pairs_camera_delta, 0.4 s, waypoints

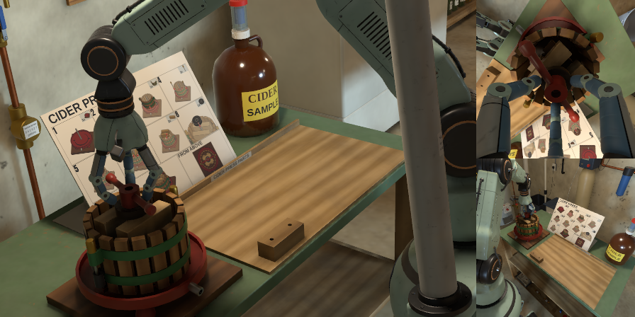R -189 54 1334, 8 89 46, -91 -13 40, 51, tips 0 -33 147, 29 17 147, -29 17 147. Base. Camera 865, -8 -88 -46

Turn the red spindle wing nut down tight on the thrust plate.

position x=+0 y=+2 z=+1 rotation rx=+0.0 ry=+0.0 rz=+0.1 grip=-9 thumb thumb_x=+0 thumb_y=+5 thumb_z=+0 index index_x=-4 index_y=-3 index_z=+0 middle middle_x=+5 middle_y=-3 middle_z=+0 | base forward=+0 left=+0 turn_left=+0.0
